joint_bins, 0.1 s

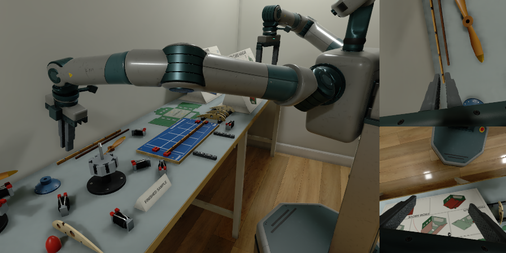R joints 112 31 -79 119 -62 100 -88, 443 -100 189, 0 0 -100, 0 100 0, 128. L joints -41 111 23 53 117 -66 82, 570 841 63, 30 10 -95, -89 -31 -32, 13. Torso joints 511. Base. Camera -237 1002 433, 69 -60 -40, -66 -75 -2

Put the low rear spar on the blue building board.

128 128 128 128 128 128 128 255 127 128 128 128 128 128 128 25 128 128 128 128
